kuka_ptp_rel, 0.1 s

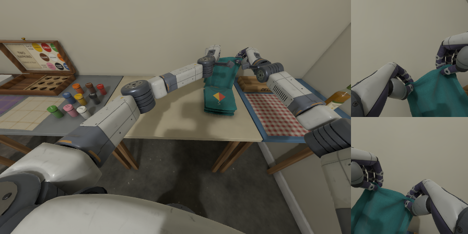R joints 79 23 -70 49 58 -6 26, 881 -135 230, 68 41 -61, 64 7 77, 0, tips 20 45 122, 21 61 126, 3 58 125, -12 53 122, -28 55 109. L joints 81 4 -75 48 -7 -34 92, 869 -23 232, 75 -24 -61, -64 -7 -77, 0, tips 15 -44 122, 19 -60 126, 4 -58 125, -12 -52 121, -28 -54 109. Torso joints 602. Base. Camera 126 21 511, 64 18 -75, 27 -96 0

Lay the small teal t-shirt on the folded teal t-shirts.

R: PTP_REL {A1 -2.33, A2 0.76, A3 3.42, A4 3.10, A5 -3.65, A6 -1.84, A7 1.14}
L: PTP_REL {A1 -0.70, A2 0.97, A3 0.17, A4 2.78, A5 -0.31, A6 -1.67, A7 -0.10}
